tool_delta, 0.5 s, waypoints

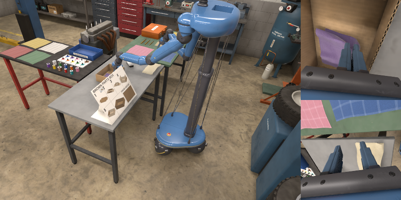R 158 931 2089, -38 91 17, 83 42 -37, 41. L -290 1045 1700, -26 96 11, 88 28 -39, 8. Base. Camera 1093, 4 62 78, 100 -6 0

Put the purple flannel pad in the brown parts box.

L500506523499500500501
